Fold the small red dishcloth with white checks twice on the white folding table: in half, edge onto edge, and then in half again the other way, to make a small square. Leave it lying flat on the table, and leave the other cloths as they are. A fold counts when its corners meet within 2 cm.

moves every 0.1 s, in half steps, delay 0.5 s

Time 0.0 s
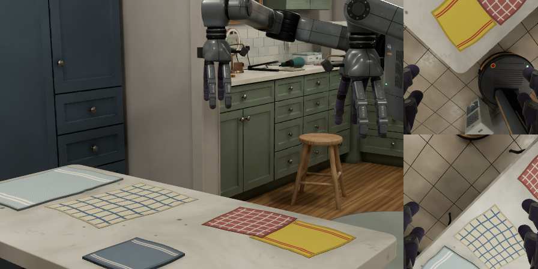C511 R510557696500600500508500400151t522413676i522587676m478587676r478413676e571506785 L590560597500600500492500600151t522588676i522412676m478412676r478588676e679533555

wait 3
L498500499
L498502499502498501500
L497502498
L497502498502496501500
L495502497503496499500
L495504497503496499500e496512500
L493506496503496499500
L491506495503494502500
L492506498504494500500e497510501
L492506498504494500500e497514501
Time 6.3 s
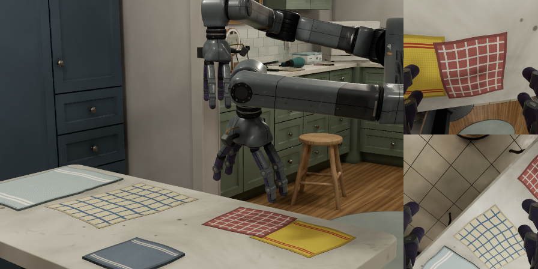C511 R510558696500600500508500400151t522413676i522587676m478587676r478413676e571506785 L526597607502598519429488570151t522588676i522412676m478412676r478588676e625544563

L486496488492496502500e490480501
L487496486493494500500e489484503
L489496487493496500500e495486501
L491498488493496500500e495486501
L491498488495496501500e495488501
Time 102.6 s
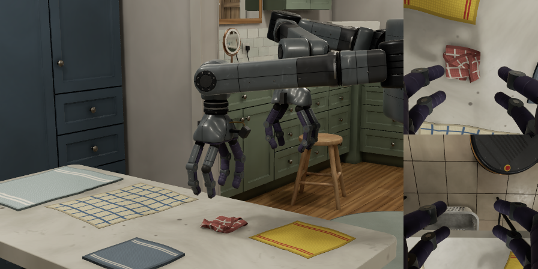C511 R564589681500600500578500438071t522455676i522545676m478545676r478456676e572507789 L507598606500600500438500422080t522550676i522451676m478451676r478549676e607523572

L522496494
hold
hold
hold
hold
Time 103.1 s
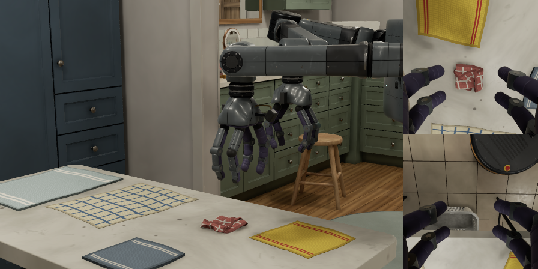C511 R564589681500600500578500438071t522455676i522545676m478545676r478456676e572507789 L523587600499600500438499422080t522550676i522451676m478451676r478549676e622521562

hold
hold
hold
hold
hold
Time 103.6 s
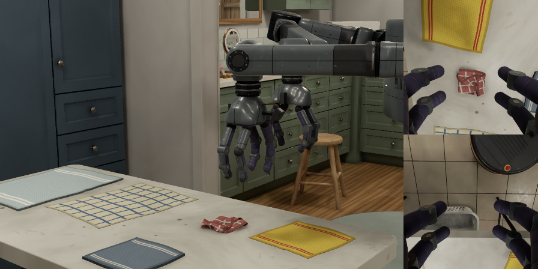C511 R564589681500600500578500438071t522455676i522545676m478545676r478456676e572507789 L525587599500600500438500422080t522550676i522451676m478451676r478549676e624521561

hold
hold
hold
hold
hold
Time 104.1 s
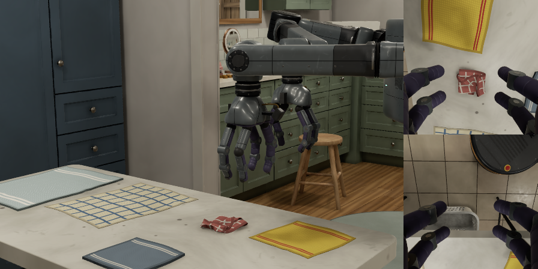C511 R564589681500600500578500438071t522455676i522545676m478545676r478456676e572507789 L525587599500600500438500422080t522550676i522451676m478451676r478549676e624521561

hold
hold
hold
hold
hold
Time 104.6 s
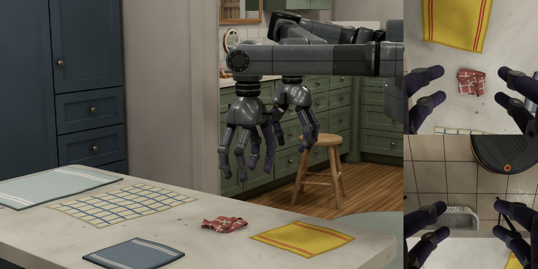C511 R564589681500600500578500438071t522455676i522545676m478545676r478456676e572507789 L525587599500600500438500422080t522550676i522451676m478451676r478549676e624521561

done
